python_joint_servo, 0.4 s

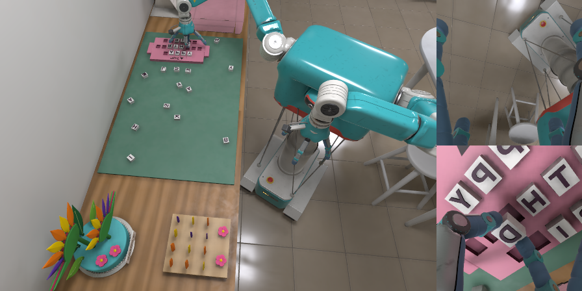R joints 69 144 -109 93 -58 63 -81, 64 -732 52, 1 1 -100, -85 -53 -1, 22, tips 0 -18 123, 89 0 114, 0 18 123, -89 0 114. L joints 124 37 -78 83 -58 97 -16, 417 34 271, 0 0 -100, 0 -100 0, 126, tips 0 73 123, 73 0 123, 0 -73 123, -73 0 123. Torso joints 338. Base. Camera 929 49 983, -42 -28 -86, -58 82 2
right.servo_j([1.202, 2.512, -1.905, 1.627, -1.019, 1.099, -1.415])
right.gripper.move(0.022)
right.move_thumb(0.000, -0.018, 0.123)
right.move_index(0.089, 0.000, 0.114)
right.move_middle(0.000, 0.018, 0.123)
right.move_ring(-0.089, 0.000, 0.114)
left.servo_j([2.158, 0.654, -1.364, 1.451, -1.006, 1.695, -0.275])
left.gripper.move(0.126)
left.move_thumb(0.000, 0.073, 0.123)
left.move_index(0.073, 0.000, 0.123)
left.move_middle(0.000, -0.073, 0.123)
left.move_ring(-0.073, 0.000, 0.123)
torso.move(0.338)
base.move(0.000, 0.000, 0.000)

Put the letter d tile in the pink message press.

right.servo_j([1.207, 2.493, -1.932, 1.626, -1.020, 1.070, -1.410])
right.gripper.move(0.007)
right.move_thumb(0.000, -0.016, 0.122)
right.move_middle(0.000, 0.014, 0.121)
